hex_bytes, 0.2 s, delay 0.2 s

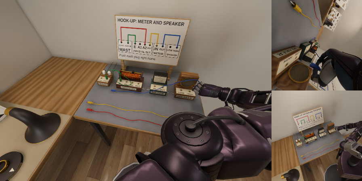R 333 424 402, -14 34 93, -99 -2 -14, 3, tips 15 27 91, 16 48 91, 6 38 53, -9 35 47, -18 35 43. Base. Head -46 49. Camera 558, 0 75 66, 100 0 0

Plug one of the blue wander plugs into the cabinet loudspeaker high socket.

82C7EF8DC8F57BC81CFFF8078247F48077E67EB800800800800800800800800800800800800800800
